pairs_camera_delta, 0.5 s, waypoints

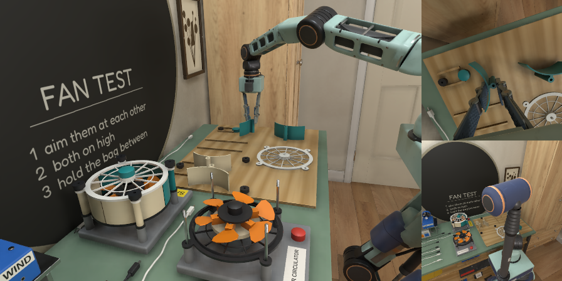R 181 -97 1215, 6 93 36, 92 9 -38, 23. Base. Camera 442, -6 -93 -36

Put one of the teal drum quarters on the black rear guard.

position x=-8 y=-21 z=-88 rotation rx=-0.3 ry=-4.9 rz=-2.5 grip=-23
